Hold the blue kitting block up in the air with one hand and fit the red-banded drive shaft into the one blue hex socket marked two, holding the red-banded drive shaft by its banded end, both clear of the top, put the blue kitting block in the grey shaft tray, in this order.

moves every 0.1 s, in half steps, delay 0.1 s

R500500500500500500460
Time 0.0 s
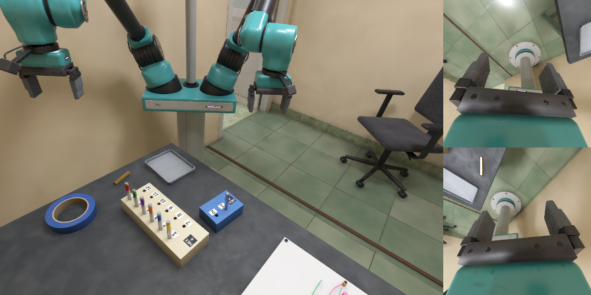C536 R399573398500600501400500493094 L541584419500600501400500493094

R504502498500500500460 L498502496498502500500
R509506493500502500460 L495508488498506500500
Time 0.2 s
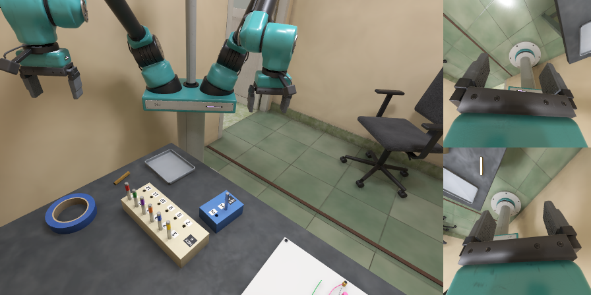C536 R399573398500600501400500493080 L541584419500600500400500493094

R521514484500504500460 L490516477494510503500
R532522473500506500463 L485526463490516505500
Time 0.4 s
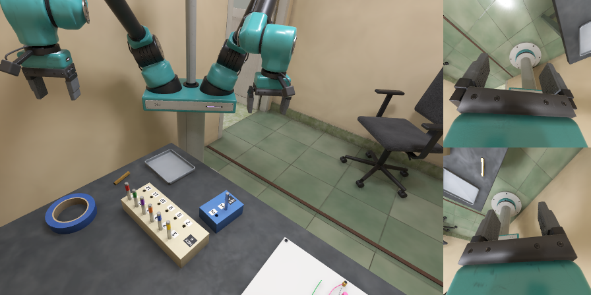C536 R401574396500600501400500495062 L540586416499600499400499497094

R543528466500506500500 L480532452486522505500
R551532459500508500500 L475538442484526505500
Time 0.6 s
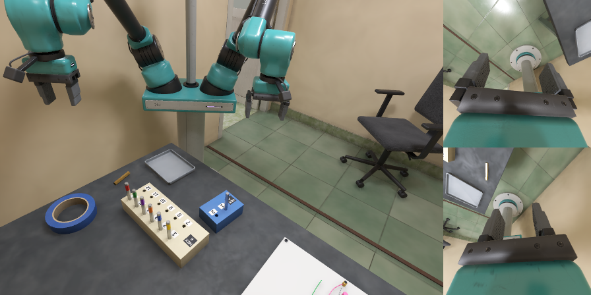C536 R405577392500600501400500497044 L538590411496600494400497505094

R554534457500508500500 L473540438482530506500
R554536457500508500500 L472540436483530508500
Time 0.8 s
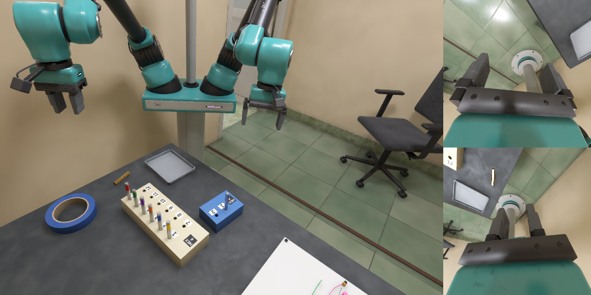C536 R411581388500600501400500500034 L535594405493599488402495517094

R554536457498510500500 L473540438483528508500
R556536457498510500500 L470542436482528506500
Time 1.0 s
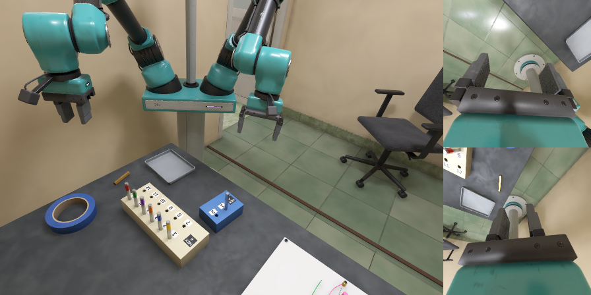C536 R416584384500600501400500503034 L532597399490598484403494525094

R554534457500508500500 L471540438482530506500
R554536455500508498500 L470540436483530508500
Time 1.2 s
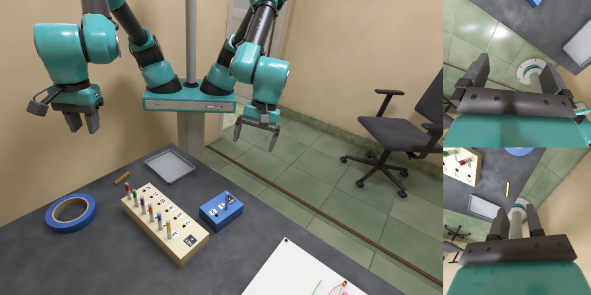C536 R422588379500600500400499506034 L529602393486597480407494535094

R554536457498508498500 L473540438483528508500
R554536457498510500500 L473540438483528508500
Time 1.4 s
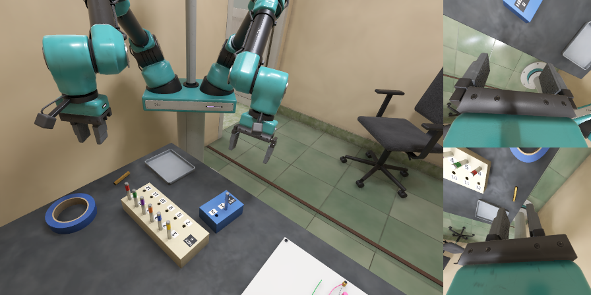C536 R428592375500600500400500509034 L526606386481595475411494546094

R554536457500510500500 L473540438483530508500
R554536457500508500500 L471540440482528506500
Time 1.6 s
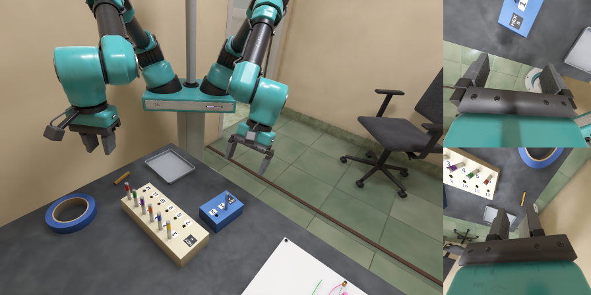C536 R435597369500600500401500514034 L522612377474592471419495558094

R553534459500508500500 L473538444482526506500
R545530464500508500500 L476532450484524505500
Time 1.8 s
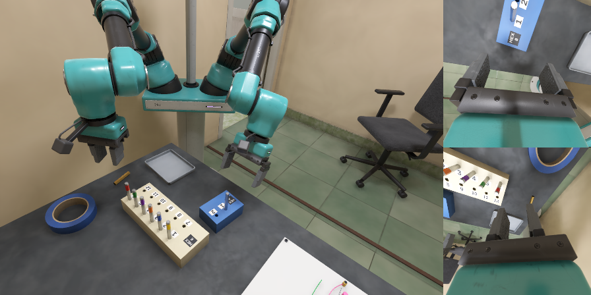C536 R440599365500600501401500516034 L520615373470590469424497565094

R534524473 L483524461488518505500
R523514482498502500500 L488516475492512503500
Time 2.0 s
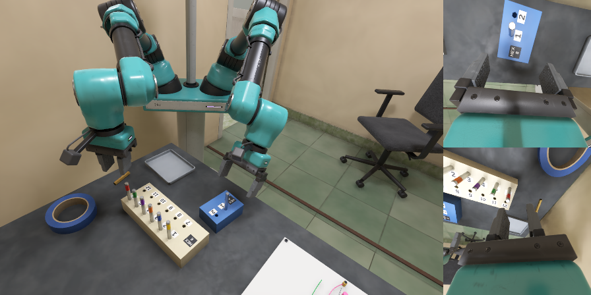C536 R445603361500600501402500519034 L517619367465588467430499572094

R511506491498502500500 L495508486496506502500
R504504496
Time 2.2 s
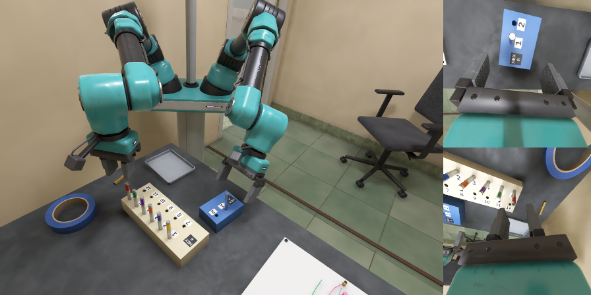C536 R446604360500600500402500520034 L516620365464587466432500574094

hold
R500500500
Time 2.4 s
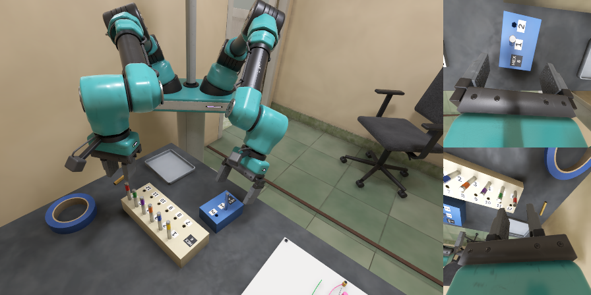C536 R446604360500600500402500520034 L516620365463587466432500574094

R500500500500500500482
R502504500 L500504500
R506510499 L500510498
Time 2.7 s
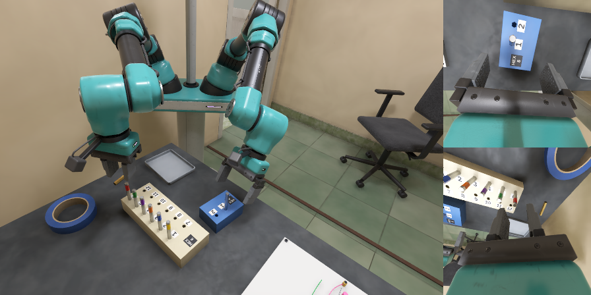C536 R446604360500600500402500520034 L516620365463587466432500574094

R506520499 L495522494
R506534499 L491534493
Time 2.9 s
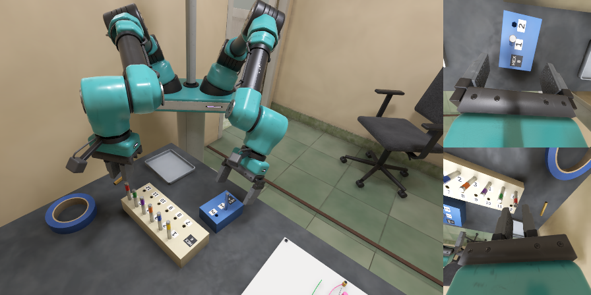C536 R447605360500600500402500520016 L516621365463587466432500574094

R502544500 L489538491
R502548500 L491536489
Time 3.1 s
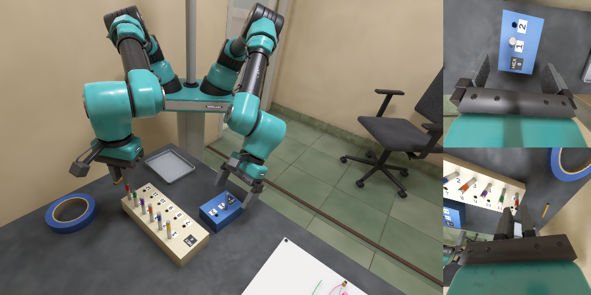C536 R448608360500600500402500520016 L515624364463587466432500574094

R500542500 L491530493
R500536500 L496520496
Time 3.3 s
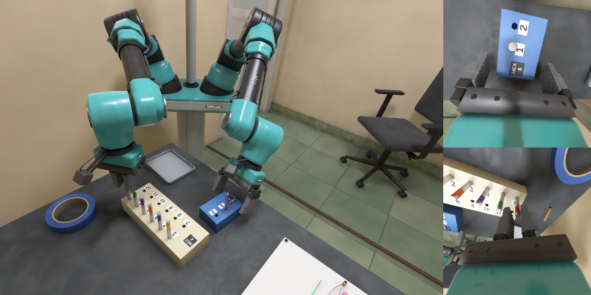C536 R448614360500600500402500520016 L514628363463587466432500574094

R498522500 L498508498
R500512500 L500504498
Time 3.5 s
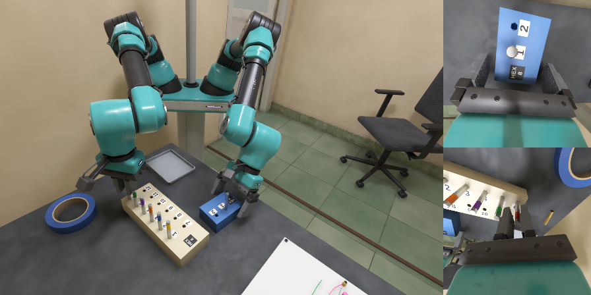C536 R448618360500600500402500520016 L513631362463587466432500574094

hold
hold
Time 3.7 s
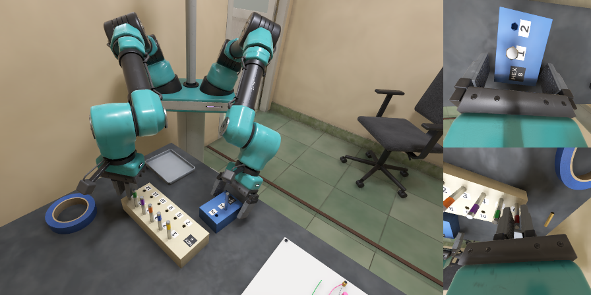C536 R448619360500600500402500520016 L513631362463587466432500574094

R500500500
hold
R500500500500502500484 L500500500500500500460
L500500500500500500460
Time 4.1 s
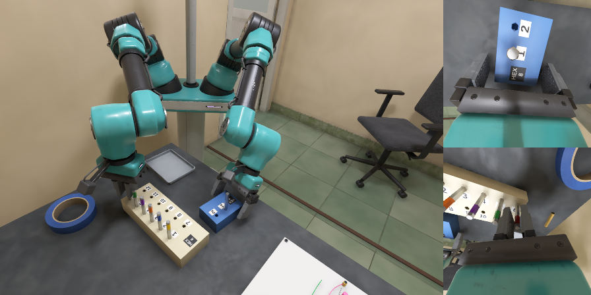C536 R448619360500600500402500520016 L513631362463587466432500574094

L500500500500500500460
L500500500500500500460
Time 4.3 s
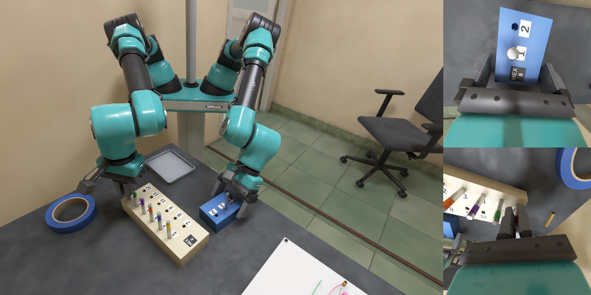C536 R448619360500600500402500521008 L513631362463587466432500574079

L500500500500500500460
L500500500500500500490
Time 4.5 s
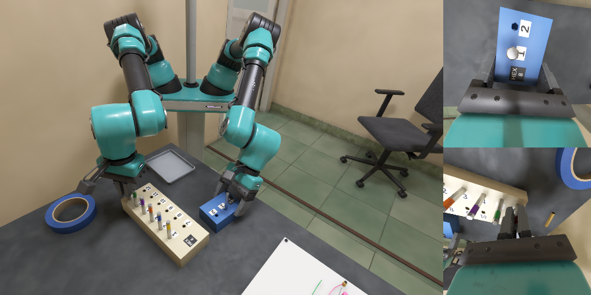C536 R448619360500600500402500521008 L513631362463587466432500574070

L500500500500500500490
L500500500500500500490
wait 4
R500494500 L500494500
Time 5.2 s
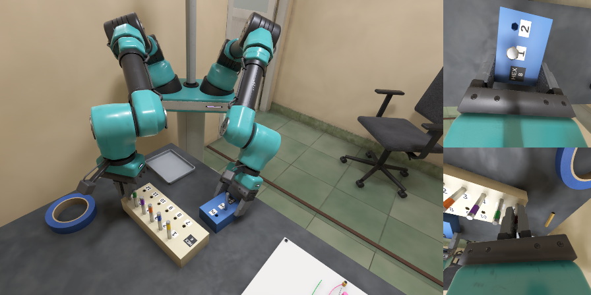C536 R448619360500600500402500521007 L513631362463587466432500574070

R500488500 L498486502
R500476500 L490472505500494500500
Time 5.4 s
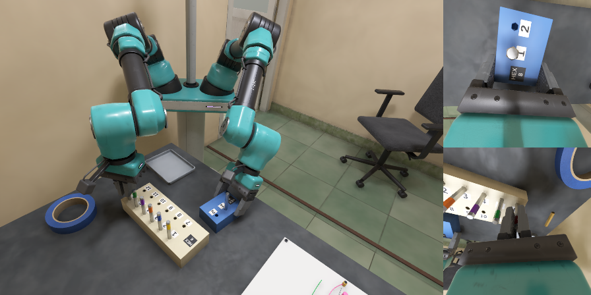C536 R448618360500600500402500521007 L513630362463587467432500574070

R500466500 L483462510498488500500
R500454500 L472450519498482500500
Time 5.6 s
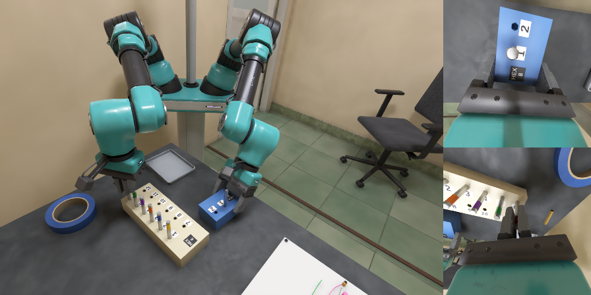C536 R448614360500600500402500521007 L512627363465587465429500570070

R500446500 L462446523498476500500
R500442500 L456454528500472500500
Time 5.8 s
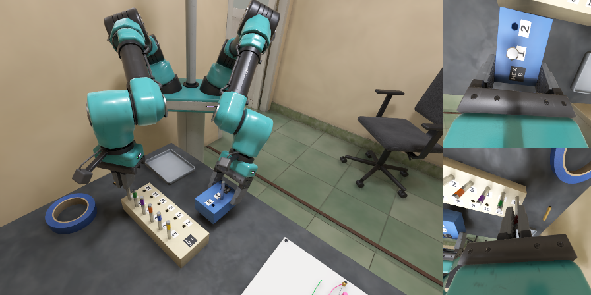C536 R448610360500600500402500521007 L509622365467587462425500566070

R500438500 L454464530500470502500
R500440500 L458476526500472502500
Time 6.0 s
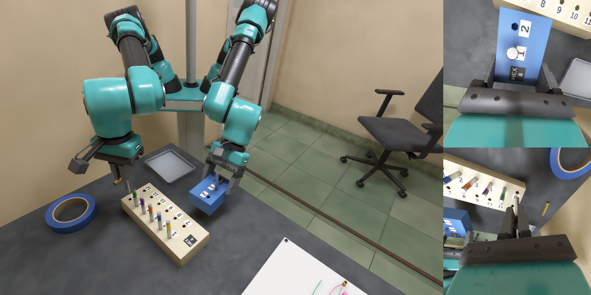C536 R448602359500600500402500521007 L503617369473587458416500554070

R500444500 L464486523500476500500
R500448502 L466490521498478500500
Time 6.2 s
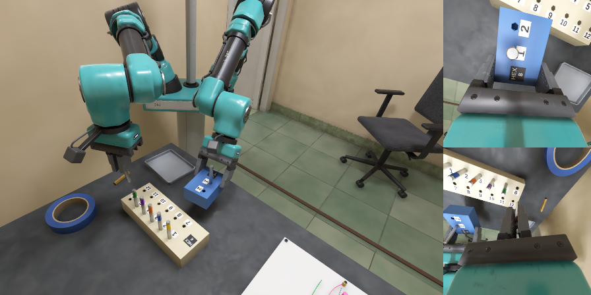C536 R448597359500600500402500521007 L500616371476587457412500548070

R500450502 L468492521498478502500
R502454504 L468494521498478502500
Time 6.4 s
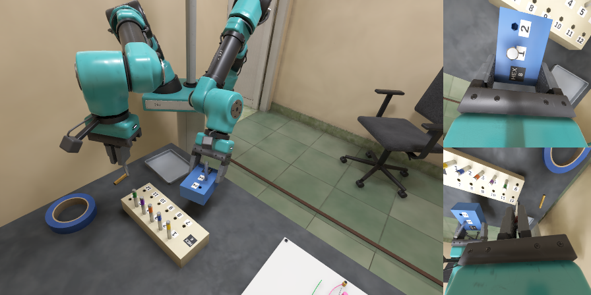C536 R448591360500600500402500521007 L496615373480587455409501541070

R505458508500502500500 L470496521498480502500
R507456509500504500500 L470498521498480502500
